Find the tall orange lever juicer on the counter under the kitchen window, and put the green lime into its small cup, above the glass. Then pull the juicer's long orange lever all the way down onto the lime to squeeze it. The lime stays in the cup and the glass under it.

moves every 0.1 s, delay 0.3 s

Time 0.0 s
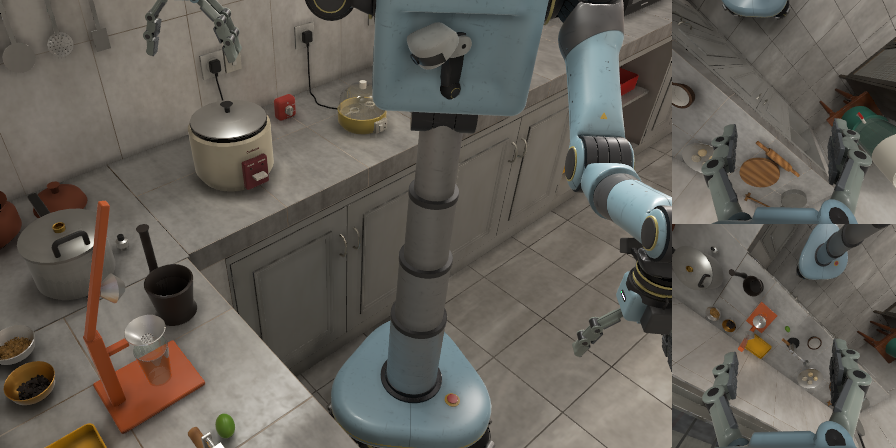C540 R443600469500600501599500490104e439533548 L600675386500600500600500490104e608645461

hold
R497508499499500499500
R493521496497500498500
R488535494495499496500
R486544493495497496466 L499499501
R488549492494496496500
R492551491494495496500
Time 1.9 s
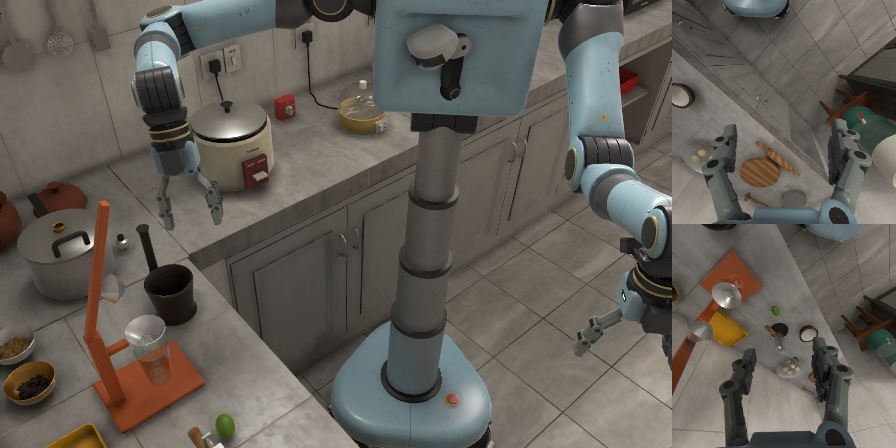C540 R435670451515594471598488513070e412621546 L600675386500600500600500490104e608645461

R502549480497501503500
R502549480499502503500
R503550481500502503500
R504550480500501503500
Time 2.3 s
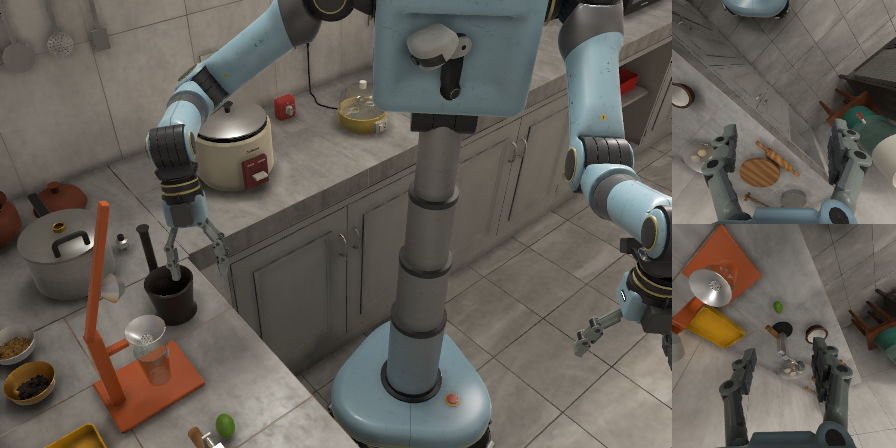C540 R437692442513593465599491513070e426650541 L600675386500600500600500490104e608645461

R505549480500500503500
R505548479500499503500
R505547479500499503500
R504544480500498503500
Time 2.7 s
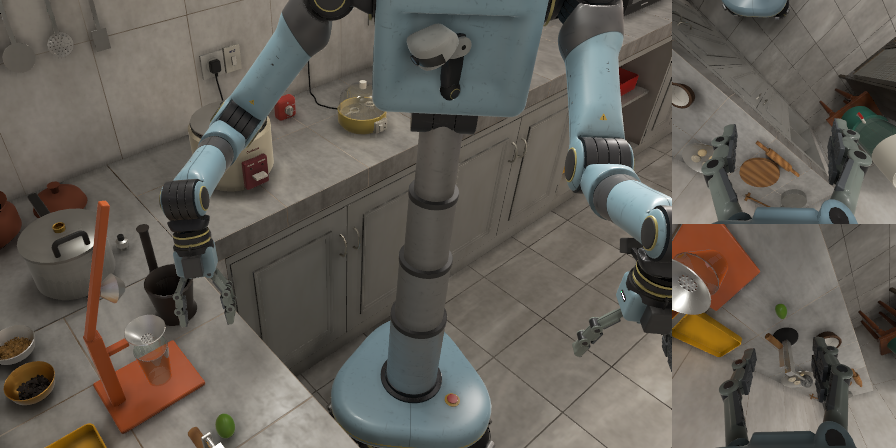C540 R438713433510593464599494511070e442666533 L600675386500600500600500490104e608645461

R502538482500498503500
R500530485500499503500
R499520490499499503500
R499509496
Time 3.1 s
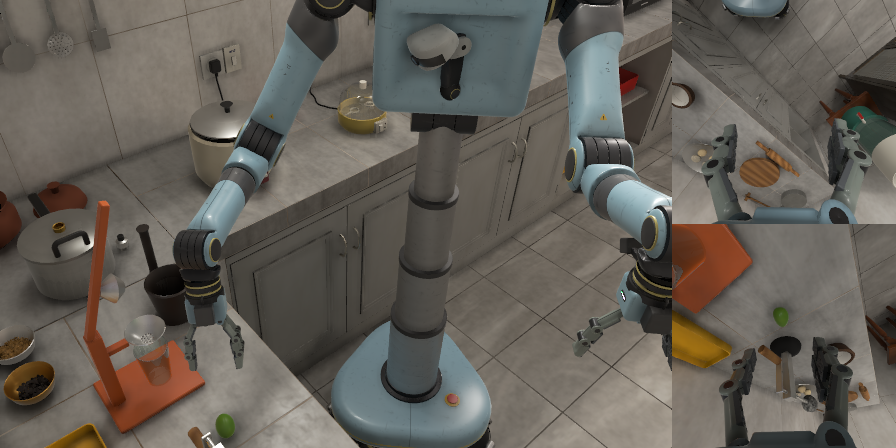C540 R441733424508593465599497513070e456672521 L600675386500600500600500490104e608645461

hold
hold
hold
hold
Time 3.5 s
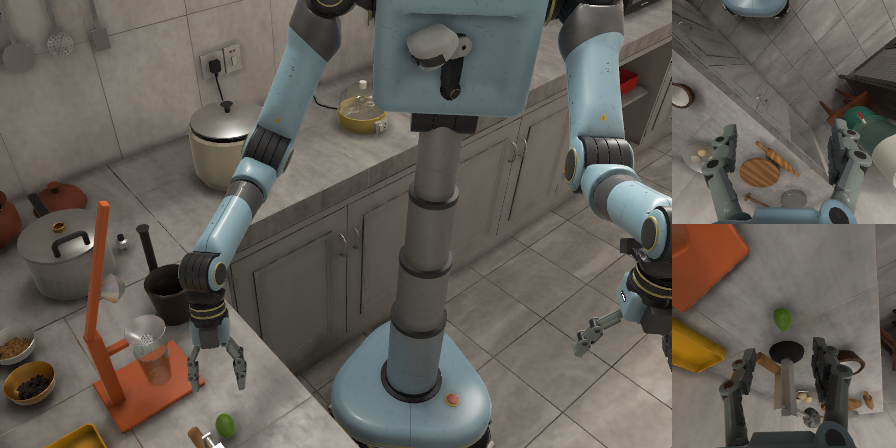C540 R441741420505593464599500515070e461672515 L600675386500600500600500490104e608645461

R499499501
hold
hold
hold
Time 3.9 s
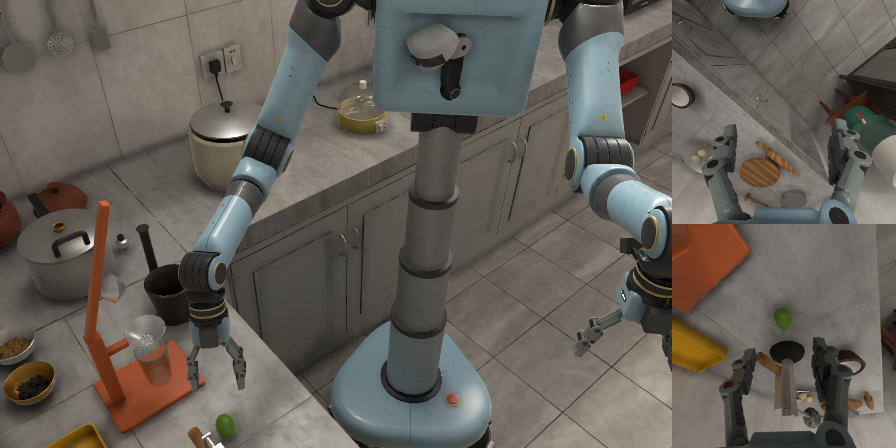C540 R441741420505593464599500515070e461672515 L600675386500600500600500490104e608645461

R500501500 L500501500
R500508500e501506498 L500508500e500507500
R500516500e500515499 L500516501e500516500
R500522501e500521499 L500523501e500522501
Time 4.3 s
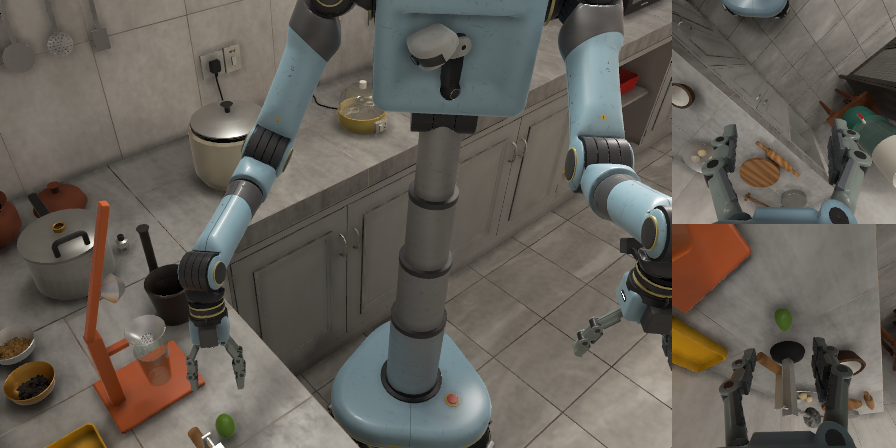C540 R440740420505593464599500515070e460672515 L600675386500600500600500490104e608645461

R500523500e500521499 L500523500e500522500
R500520500e500521500 L500520500e500521500
R500513501e499518501 L500513501e500517499
hold
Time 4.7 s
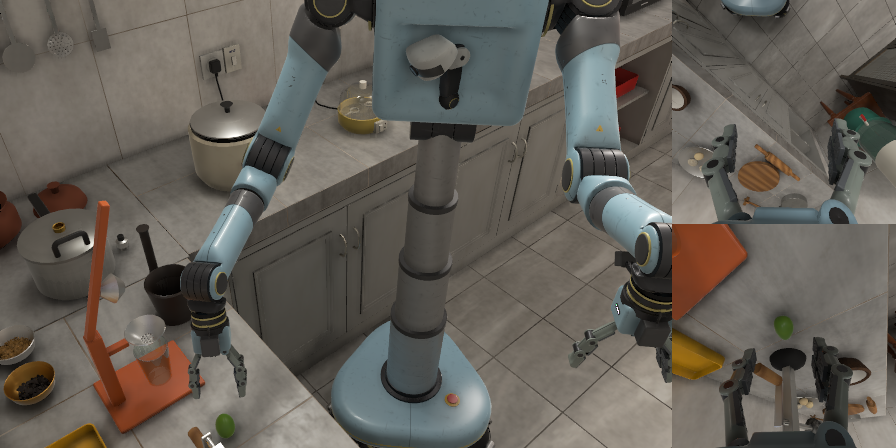C540 R440748420505593464599500515070e461677515 L600683386500600500600500490104e608651461

hold
R500499500
hold
hold
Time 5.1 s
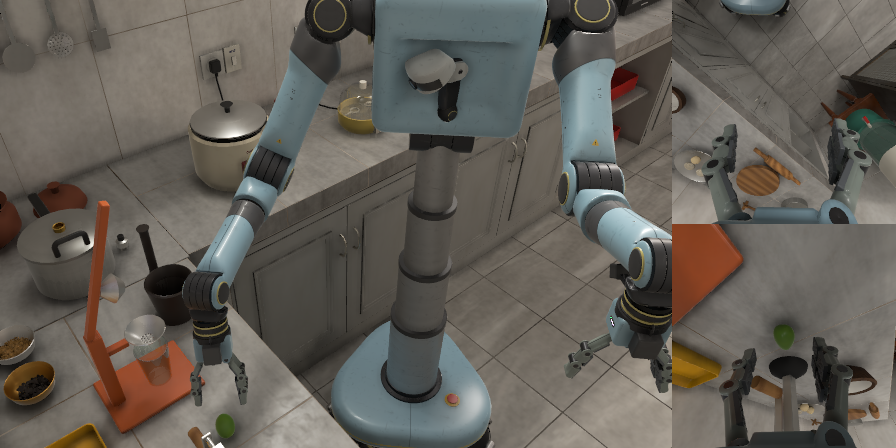C540 R440753420505593464599500515070e460684515 L600688386500600500600500490104e608658461

R501511494
R502523489501501500490
R503527487
R502524489500500500500
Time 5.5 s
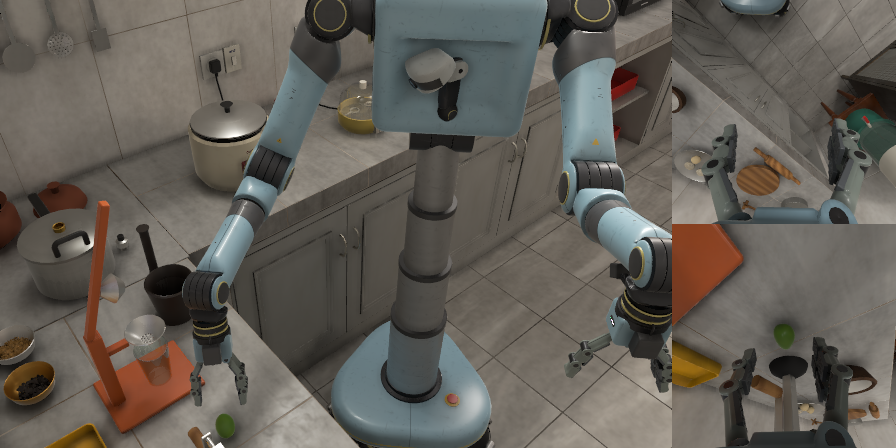C540 R440753420505593464599500515070e460684515 L600688386500600500600500490104e608657461

R501518492
R501513495
R501507498
hold
